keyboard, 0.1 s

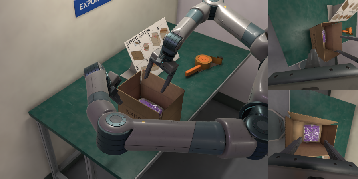R 102 936 1164, -25 96 10, -72 -26 64, 100. L -67 915 1004, 31 88 36, 58 -47 66, 0. Base. Camera 1204, 0 64 77, 100 0 0

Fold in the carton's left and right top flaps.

R> a2 r10 w2 e1 x10 L> d8 r11 w3 k1 j1 z40
